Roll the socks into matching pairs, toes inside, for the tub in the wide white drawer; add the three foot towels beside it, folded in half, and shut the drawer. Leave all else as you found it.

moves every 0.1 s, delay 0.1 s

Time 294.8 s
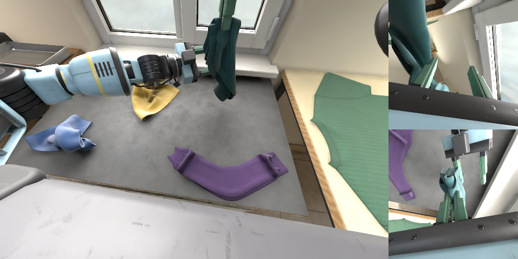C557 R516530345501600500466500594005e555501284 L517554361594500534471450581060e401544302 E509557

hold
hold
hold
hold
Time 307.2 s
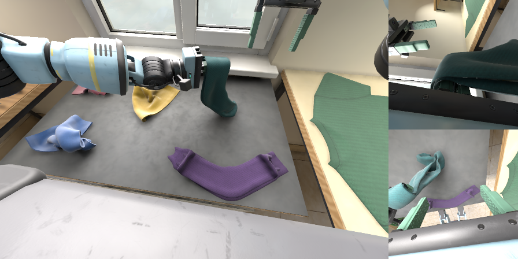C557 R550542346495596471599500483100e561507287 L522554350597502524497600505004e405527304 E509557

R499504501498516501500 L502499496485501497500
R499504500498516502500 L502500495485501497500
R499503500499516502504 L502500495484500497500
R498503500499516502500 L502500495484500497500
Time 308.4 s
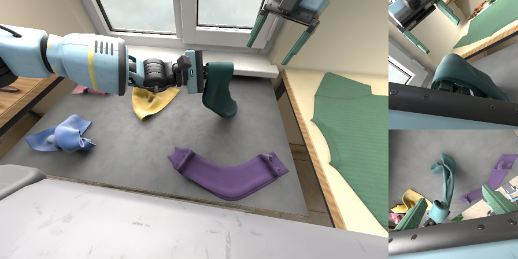C557 R548546346469592478561501421107e577503283 L524554344598503519510578438004e406522304 E509557

R499503501499516502500e520499492 L500500497492500499500e502496501
R499503501498516502500 L500500499495500499500
R500504501498516502503
R499503501499515501500 L500500500500500500500
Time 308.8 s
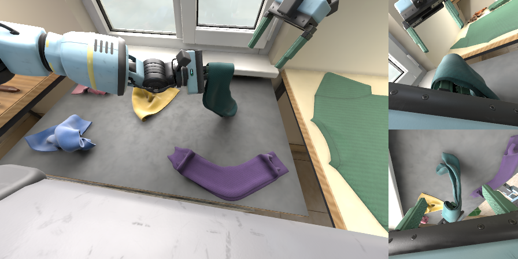C557 R547548347461591485537501407110e586502280 L524554343598503518511570430004e407521304 E509557

R499502501499514501500e515502495
R500502501499511501500
R500503501499508501500
hold
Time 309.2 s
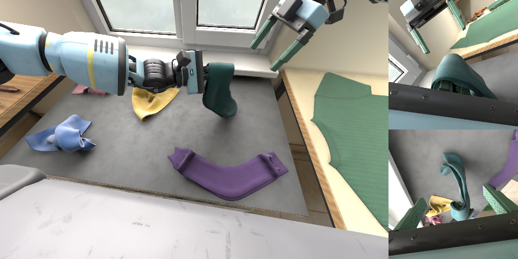C557 R547549347458590491521500402110e591503278 L524554343598503518511571430004e407521304 E509557

R500500500500501500500
hold
hold
L500498500497499500500
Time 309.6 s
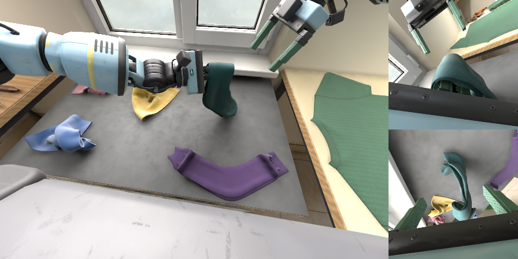C557 R547549347457590491519500402110e591502277 L524554343598503518511571430004e407521304 E509557

L500495501493498499500
L500492502489497498500
L500490502485496498500
L500489501483496497500
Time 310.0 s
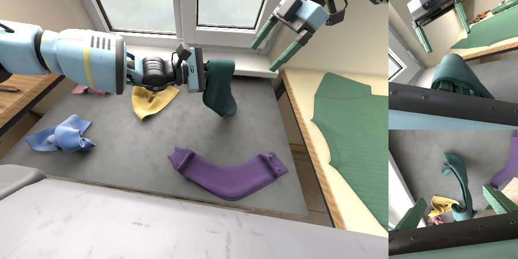C557 R547549347457590491519500402110e591502277 L524551343598503521515561422004e406520304 E509557

L500490501483497497500e499494498
L500492501483497497500e499492498
L501492501483496497500
L500491501483496496500
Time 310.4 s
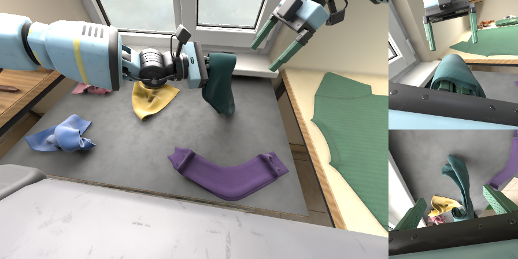C557 R547549347457590491519500402110e591502277 L525546344597505525522535409004e405518303 E509557

L499494501483497496500
L500494502483497496500
L500495501483497496500
L500494500483497495500e499498499
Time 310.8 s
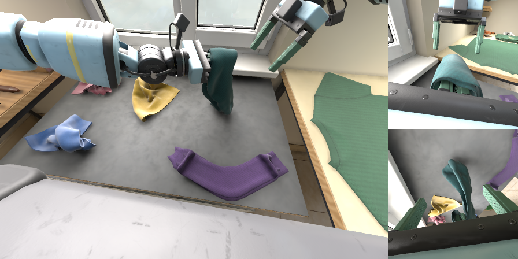C557 R547549347457590491519500402110e591502277 L525544344596506528527513405004e404518302 E509557

L500495501483497495500e499497499
L500495501483497496500
L500495501483497496500
L500495500483497495500
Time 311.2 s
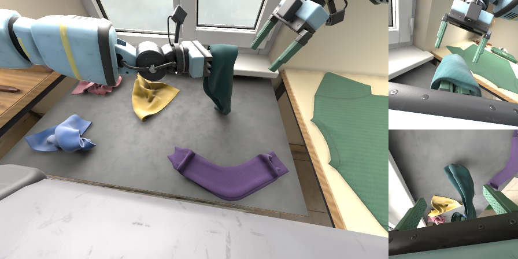C557 R547549347457590491519500402110e591502277 L524542345595507530531486406004e403517302 E509557

L500495500483497495500
L500495501484498495500
L500495501484498495500
L500496501483497494500
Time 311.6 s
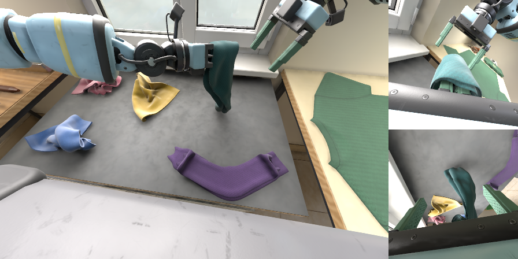C557 R547549347457590491519500402110e591502278 L524540345595507532532460414004e403518302 E509557

L500496500483497494500
L500496500484498495500
L500496501484498495500
L500496501483498495500
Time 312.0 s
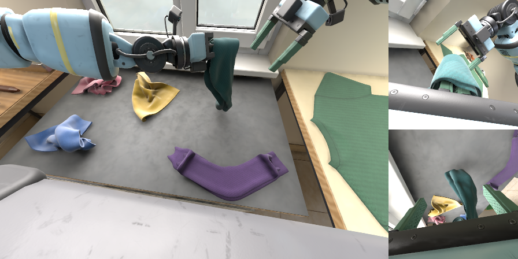C557 R547549347457590491519500402110e591502278 L524538345594507533530437428004e402518302 E509557

L500496500483498494500
L500496500483497494500
L500496500483497495500
L500496500484498495500
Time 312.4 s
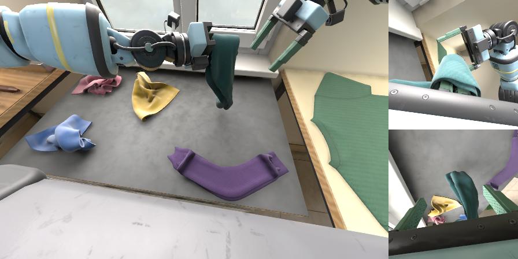C557 R547549347457590491519500402110e591502277 L524536345594507534525419448004e402518302 E509557

L500496500484498494500
L500496501484498494500
L500496501484498494500
L500496500483498494500
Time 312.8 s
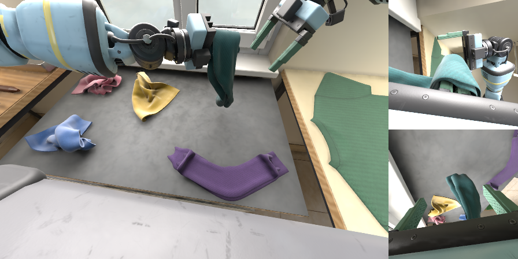C557 R547549347457590491519500402110e591502277 L524534345593507535519406470004e402518301 E509557

L500496500483498494500
L500496500484498494500
L500497500484498494500
L500497500483498494500
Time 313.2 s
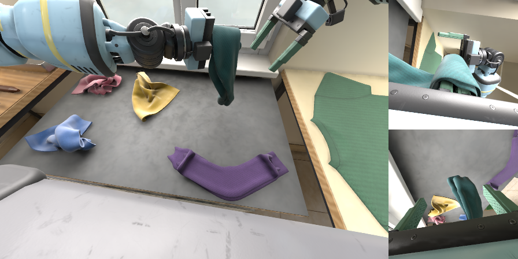C557 R547549347457590491519500402110e591502278 L524533346593507536510401495004e401518301 E509557

L500496500483498494500
L500495500483498494500
L500496500484498494500
L500496501484498494500
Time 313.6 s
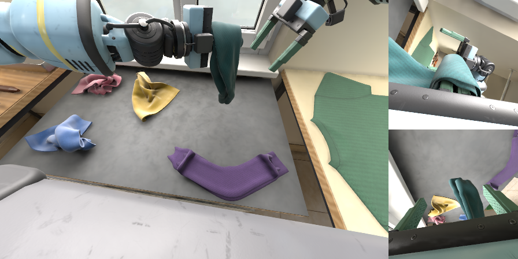C557 R547549347457590491519500402110e591502278 L524531346593507536499403523004e401518301 E509557

L500496501484498494500
L500496500487499495500
L500498500492499497500
L500499500
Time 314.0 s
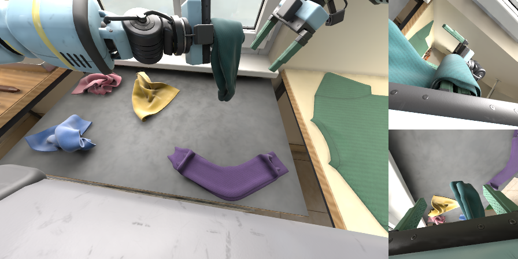C557 R547549347457590491519500402110e591502278 L524530346593508537492409540004e401518301 E509557

L501499500499500499500
L500500500
hold
L500500500
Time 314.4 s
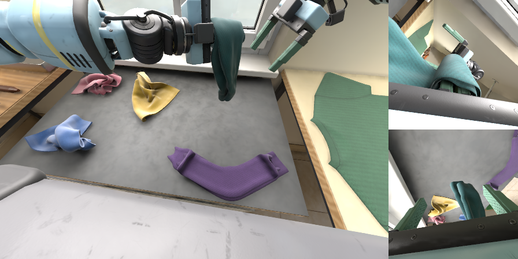C557 R547549347457590491519500402110e591502277 L524530346593507537491409541004e401518301 E509557

hold
hold
hold
hold
L500499500497499499500
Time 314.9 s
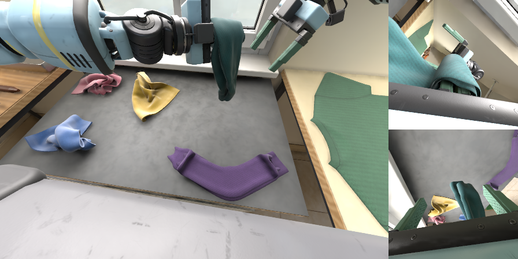C557 R547549347457590491519500402110e591502277 L524529346593507537491409541004e401518301 E509557

L500497500493499498500
L500495499489499496500
L500494500486499494500
L500493500484499493500
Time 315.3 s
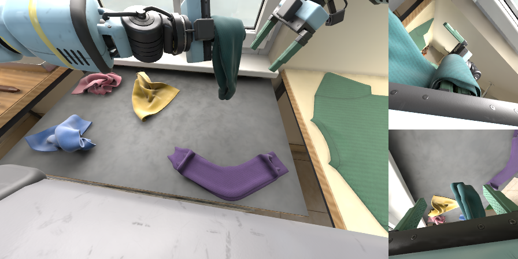C557 R547549347457590491519500402110e591502278 L524528346593507537487414550004e401517301 E509557

L500493501484498493500
L500493500484498494500
L500493499484499494500e501495499
L500493500484499493500e500496499
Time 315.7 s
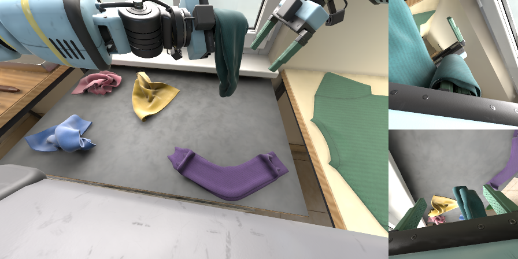C557 R547549347457590491519500402110e591502277 L524525346593507537478430568004e401517301 E509557

L500493501484498493500
L500493500484499493500
L500494499484499493500
L500494500484499493500
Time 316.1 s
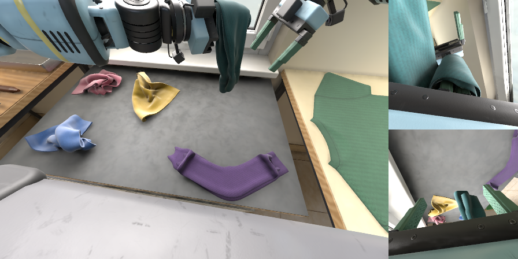C557 R547549347457590491519500402110e591502278 L524522346593506537470451582004e401516301 E509557

L500493500484499493500
L500493500484499493500
L500493500484499493500
L500494501484499493500
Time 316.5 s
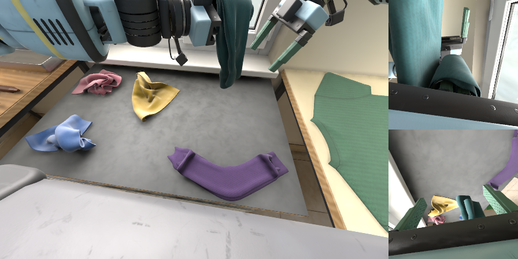C557 R547549347457590491519500402110e591502278 L524519346593505537465476591004e401516301 E509557

L500494501484499494500
L500493500484499494500
L500493499484500493500
L500494500484500493500
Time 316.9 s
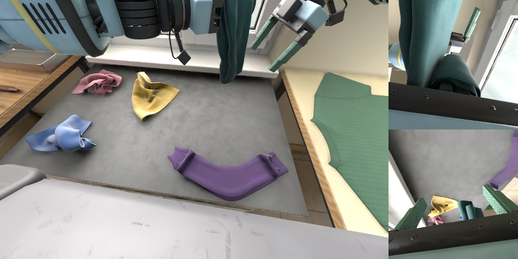C557 R547549347457590491519500402110e591502278 L524516346593504537463505593004e401515301 E509557

L500495501484499493500
L500495500484499493500
L500495499484500494500
L500495500484500494500
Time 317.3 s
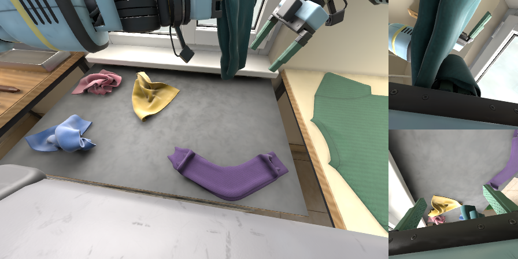C557 R547549347457590491519500402110e591502278 L524514345593503536465532588004e401516301 E509557

L500496500484500493500
L500496500483500493500
L499496500483500494500
L500496499484500494500
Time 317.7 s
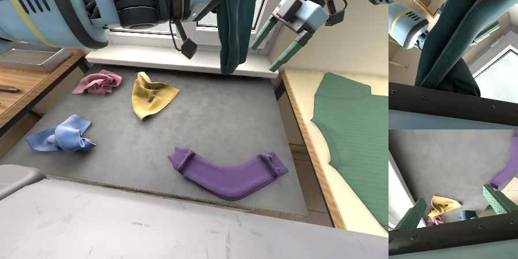C557 R547549347457590491519500402110e591502277 L524513346593503536469553579004e401516301 E509557

L500496500484500494500
L500496500484500494500
L500496500484500494500
L500497500484500494500
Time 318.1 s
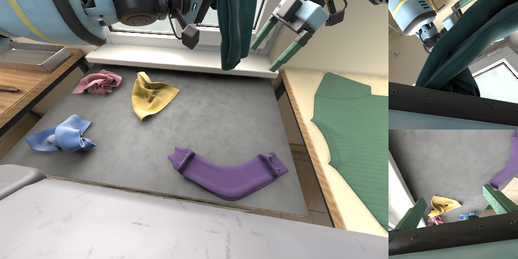C557 R547549347457590491519500402110e591502278 L524511345594502534476575561004e401515300 E509557

L500497500484500494500
L500498500483500494500
L500498500483500494500
L500498500484500494500
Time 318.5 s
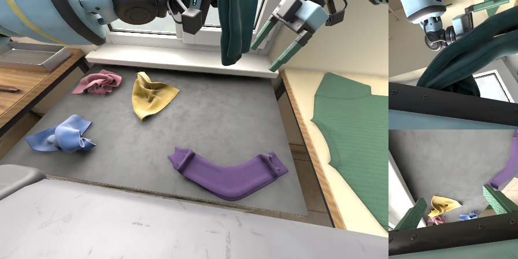C557 R547549347457590491519500402110e591502278 L524510345594502534483589543004e401515301 E509557

L500498500485500494500
L500498500488500495500
L500499500492500497500
L500500500496500499500
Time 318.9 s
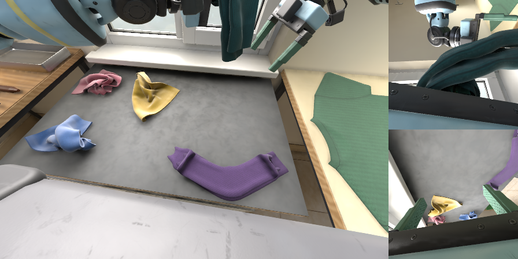C557 R547549347457590491519500402110e591502278 L524509345594501533491597523004e401517301 E509557

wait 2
L500500500
hold
E495491
L500500500499500500500 E482470
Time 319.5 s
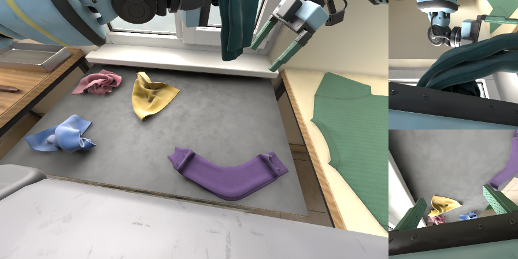C557 R547549347457590491519500402110e591502278 L524509345594502533492598519004e401517301 E509557

E470449
E466443
E474457
hold
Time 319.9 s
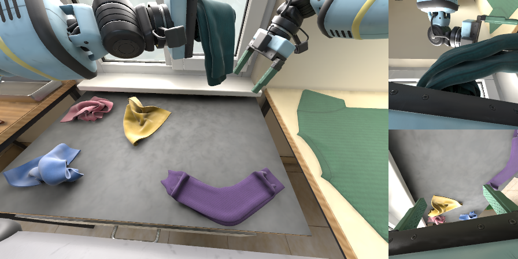C546 R534553349459590487530500405110e586506284 L511512344590502544489598518004e394520286 E502546

hold
hold
hold
hold
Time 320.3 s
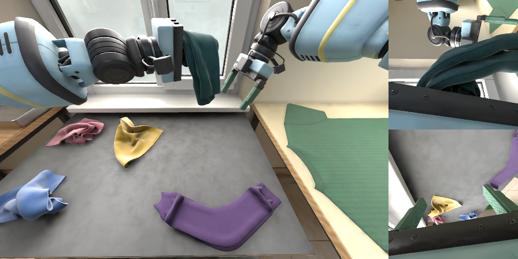C543 R530554349459590485533500406110e584507287 L507513344589502546489598517004e392521281 E500543

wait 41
L500500500497500498500
L500501500494500497500e501498500
L501503499489500495500
L501504499485501493500
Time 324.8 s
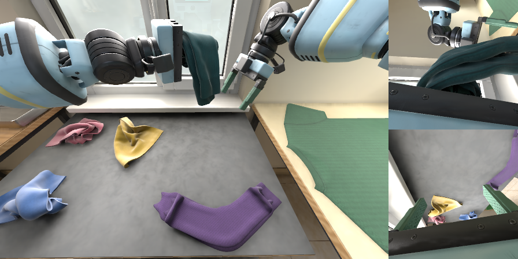C543 R530554349459590485533500406110e584507286 L508514343589502546493599508003e392521281 E500543

L501505499484501493500
L501505499484500493500
L502506498484501493500
L501506499484501493500
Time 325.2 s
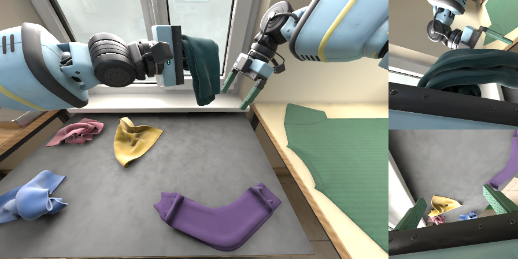C543 R530554349459590485533500406110e584507286 L508516343590503544504599484003e392521282 E500543

L501505499484500493500
L501508499483500493500e500500500
L501508500483501492500
L502507499484501493500
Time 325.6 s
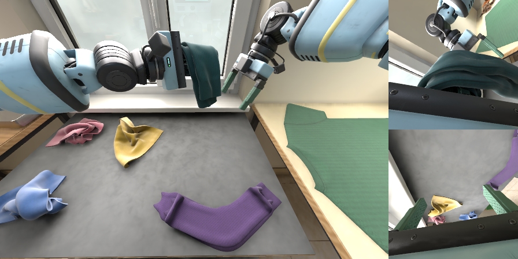C543 R530554349459590485533500406110e584507286 L509519343590504543514592463003e392522282 E500543

L502508500484501493500e501510501
L501507500484501493500e500518505
L501509500483501493500e499516503
L501508499483501493500e500511502
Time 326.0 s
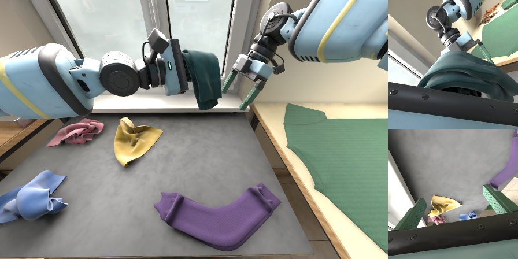C543 R530554349459590485533500406110e584507286 L509523342591504540523576439003e393526283 E500543

L502509499484500493500e500512502
L501507499484500493500e501510502
L501510499483501493500
L501508499484501493500
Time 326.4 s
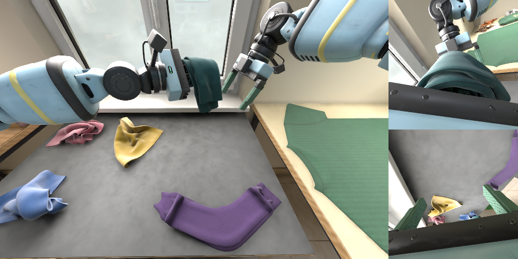C543 R530554349459590485533500406110e584507287 L510527342592504538530555422003e393531284 E500543

L502509499484500493500
L502509499484500493500
L501510499483501493500
L501510500483501493500
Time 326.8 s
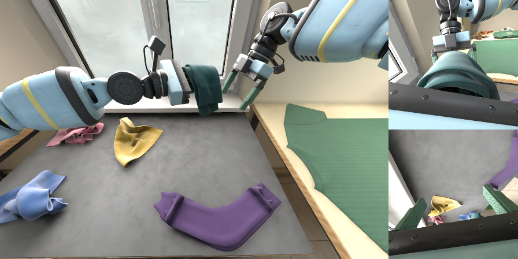C543 R530554349459590485533500406110e584507287 L511530342593504537533535412003e393534284 E500543

L501509500484500493500
L501509499484500493500
L501510499484501494500
L501509500484501494500
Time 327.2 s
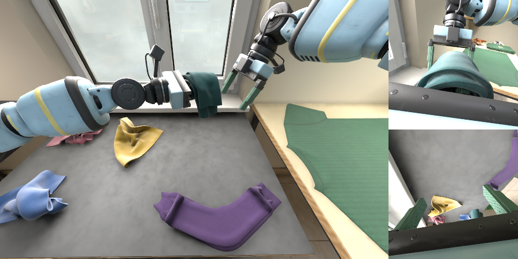C543 R530554349459590485533500406110e584507287 L511535341594503535535508407003e393539284 E500543

L501510500483500493500
L500510499483500493500
L500510499484500493500
L500510499484500493500
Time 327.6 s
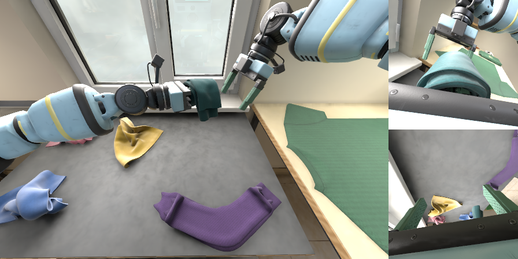C543 R530554349459590485533500406110e584507287 L511539341594502534533481408003e393544284 E500543

L501510499483501493500
L501510499483501493500
L500510500484500493500
L500511499484500493500
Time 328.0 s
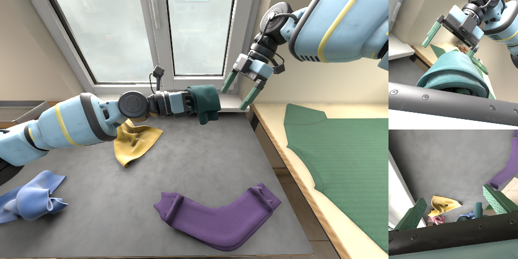C543 R530554349459590485533500406110e584507287 L511543341595500532529455415003e394550284 E500543

L500511499484500493500
L500511499484501493500
L500511499483501493500
L500511500483500493500
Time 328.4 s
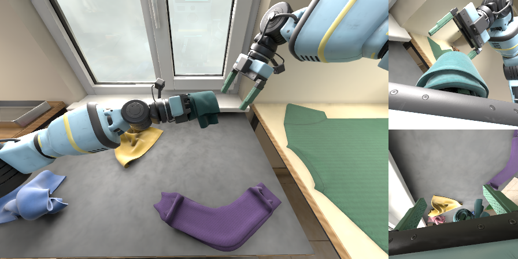C543 R530554349459590485533500406110e584507287 L511549341595498532522433429003e394556283 E500543

L500511500484500493500
L500511499484500493500
L499511499483500493500
L499511499484500494500
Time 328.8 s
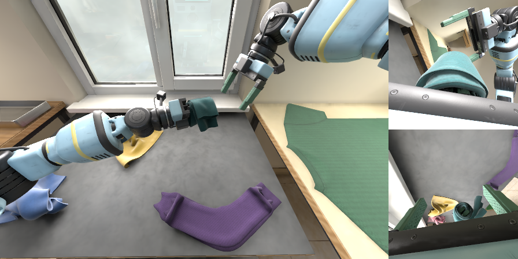C543 R530554349459590485533500406110e584507287 L511553340594496533514415448003e395561282 E500543

L499509500488500495500
L499506500492500496500
L500503500
hold
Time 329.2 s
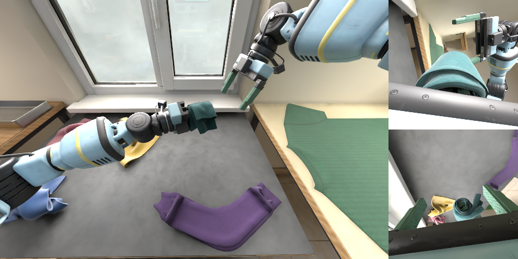C543 R530554349459590485533500406110e584507287 L511557340594494533508407463003e395565280 E500543

hold
hold
R497502496501500498500
R495504491502500495500
R493506487503500491500e503492495
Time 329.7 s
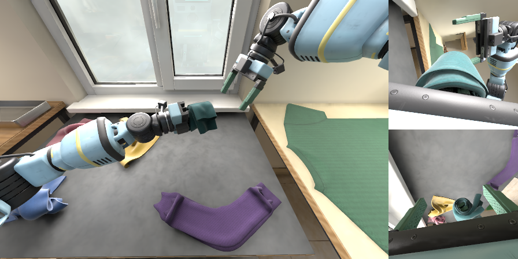C543 R529554348460591486533500406110e584506286 L511557340594494533508408463003e395565280 E500543

R490508485504500489500e501493496
R486509484504500487500e496493497
R484510484505500486500e491492499
R482511486505500487500e488496502
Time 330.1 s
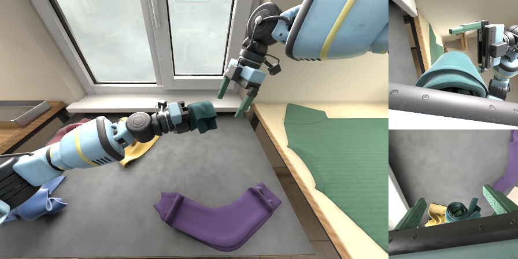C543 R525557342475596491533500406110e584503284 L511556340594494533508408463003e395565280 E500543

R481511488504500488500e486500503
R481511491503500490500
R482510494503500492500
R485507496502500494500
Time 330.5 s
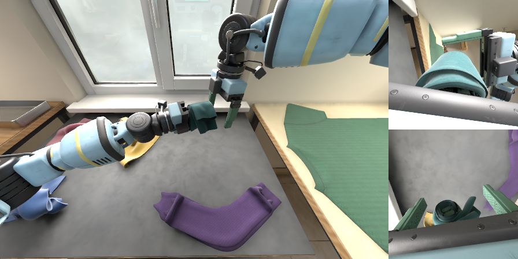C543 R516563336495600498533500406110e575501286 L511556340594494533508408463003e395565280 E500543

R489506497501500496500
hold
R498501500
hold
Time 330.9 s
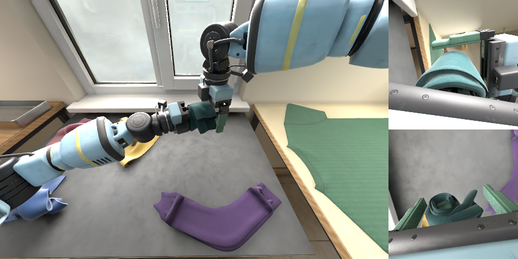C543 R512565335500600500533500406110e572501286 L511556340594494533508408463003e395565280 E500543

hold
R500500500500500500497
R500500501
R500500502500500500496
hold
